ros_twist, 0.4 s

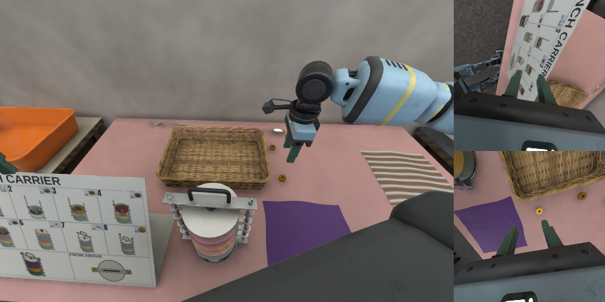R 453 -313 991, 0 1 -100, 92 -38 0, 50. L 439 279 1132, 0 0 -100, 97 -24 0, 32. Base. Head -18 46. Camera 162 -25 1369, 66 -22 -72, -31 -95 0

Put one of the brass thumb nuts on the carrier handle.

right_twist: {linear: {x: 0.035, y: -0.075, z: -0.149}, angular: {x: 0.00, y: 0.00, z: 0.00}}
right_gripper: {position: 0.050}
left_twist: {linear: {x: 0.000, y: 0.000, z: 0.000}, angular: {x: 0.00, y: 0.00, z: 0.00}}
left_gripper: {position: 0.032}
cmd_vel: {linear: {x: 0.000, y: 0.000}, angular: {z: 0.000}}
head: {pan: 0.00, tilt: 0.00}
